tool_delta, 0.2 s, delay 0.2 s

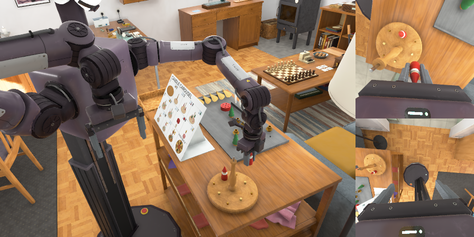R -183 409 497, 0 100 0, -85 0 -53, 110. L 217 719 712, 0 100 1, 77 0 63, 26. Base. Camera 1651, -5 57 82, 100 9 0

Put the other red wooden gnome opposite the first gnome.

R501501500 L454423520501500472474 B500500500
